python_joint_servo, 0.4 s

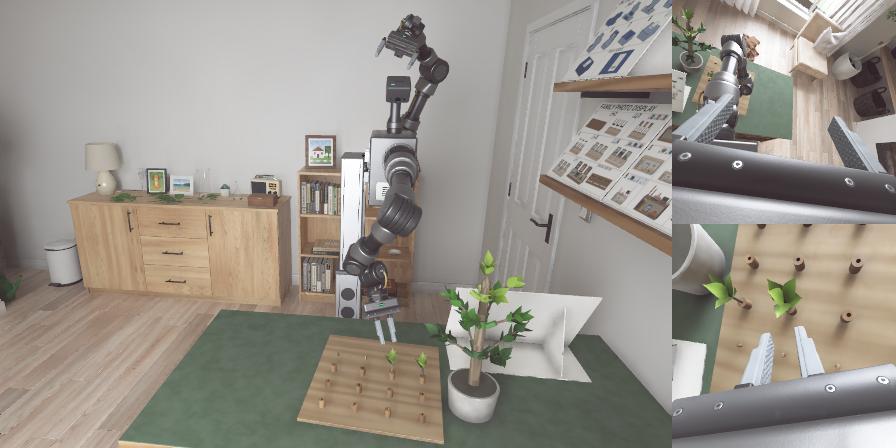R joints 1 81 -123 114 73 -50 -52, 44 -618 908, 26 -49 -83, -95 -28 -14, 26. L joints 154 -7 -38 77 -59 43 158, 30 -176 1753, -32 -74 -59, -93 13 35, 110. Torso joints 913. Base. Camera -5 -1763 1627, -10 95 -29, 99 10 1
right.servo_j([0.023, 1.413, -2.148, 1.997, 1.268, -0.872, -0.908])
right.gripper.move(0.026)
left.servo_j([2.683, -0.115, -0.659, 1.344, -1.030, 0.758, 2.764])
left.gripper.move(0.110)
torso.move(0.913)
base.move(0.000, 0.000, 0.000)

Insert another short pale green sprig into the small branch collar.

right.servo_j([-0.012, 1.235, -1.968, 1.831, 1.281, -1.256, -1.011])
